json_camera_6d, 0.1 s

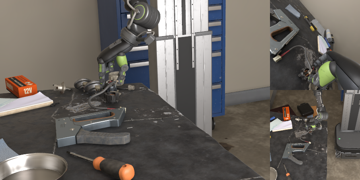R -69 -28 1327, 4 92 39, -100 7 -7, 20, tips 15 29 113, 18 78 113, 7 51 61, -12 48 55, -26 46 51. Camera 429, -5 -95 -30
{"arm": {"position": [-0.069, -0.028, 1.327], "rotation": [0.090, 0.383, -0.919, -0.995, 0.070, -0.068], "gripper": 0.020, "thumb": [0.015, 0.029, 0.113], "index": [0.018, 0.078, 0.113], "middle": [0.007, 0.051, 0.061], "ring": [-0.012, 0.048, 0.055], "little": [-0.026, 0.046, 0.051]}}

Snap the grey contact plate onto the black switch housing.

{"arm": {"position": [-0.068, -0.018, 1.330], "rotation": [0.091, 0.379, -0.921, -0.995, 0.072, -0.068], "gripper": 0.005, "thumb": [0.019, 0.052, 0.105], "index": [0.020, 0.054, 0.110], "middle": [0.007, 0.051, 0.061], "ring": [-0.012, 0.047, 0.055], "little": [-0.026, 0.046, 0.051]}}
